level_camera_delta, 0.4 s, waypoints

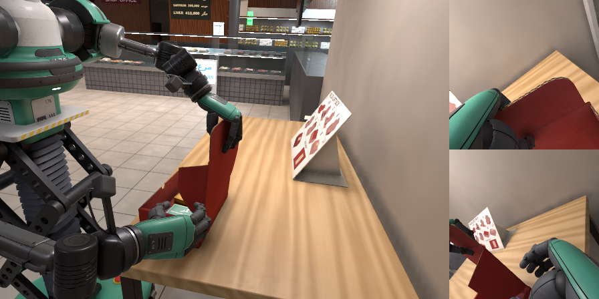R -73 321 456, 1 23 97, 100 8 -3, 46, tips 15 17 124, 21 77 125, 4 78 125, -13 78 121, -27 79 109. L 12 260 623, 6 100 -1, -98 6 18, 0, tips 14 -34 124, 21 -45 123, 4 -48 123, -13 -50 122, -28 -54 109. Base. Camera 487, 2 39 92, 100 -4 0

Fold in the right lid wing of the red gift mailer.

R531430512471505503492t500504500i500496500m500496500r500496500l500496500 L499500501500499500500t500501500i500499500m500499500r500499500l500499500 B500500500
